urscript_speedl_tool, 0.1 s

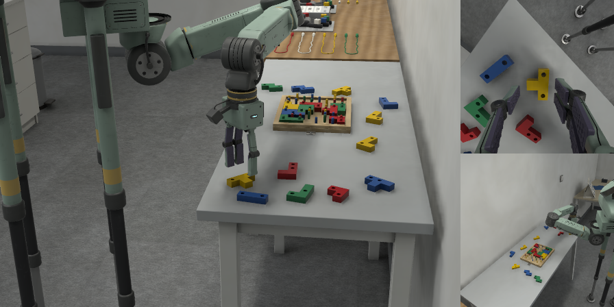R 14 608 1389, 0 100 0, -56 0 83, 57. Base. Camera 662, -1 39 92, 100 2 0

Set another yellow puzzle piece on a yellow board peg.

speedl(in_tool([0.001, -0.003, 0.068, 0.00, 0.00, 0.00]), a=5)
rq_move(133)
set_base([0.000, 0.000, 0.00])
